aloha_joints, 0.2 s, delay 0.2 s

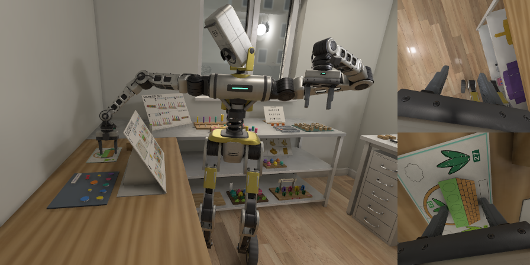R joints 65 102 -125 62 -38 44 -87, 110 -703 18, 10 4 -99, -33 95 0, 67. L joints 135 74 -99 129 -73 95 -134, 346 269 384, 34 -6 -94, -17 -99 0, 60. Torso joints 417. Base. Camera 1162 -45 495, -95 -13 -29, -15 99 4
[2.352, 1.299, -1.723, 2.251, -1.276, 1.655, -2.339, 0.54, 1.137, 1.787, -2.181, 1.075, -0.657, 0.771, -1.516, 0.61, 0.417, 0.000, 0.000, 0.000]

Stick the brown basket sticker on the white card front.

[2.352, 1.300, -1.723, 2.252, -1.276, 1.656, -2.339, 0.54, 1.120, 1.801, -2.143, 1.092, -0.688, 0.778, -1.492, 0.59, 0.417, 0.000, 0.000, 0.000]
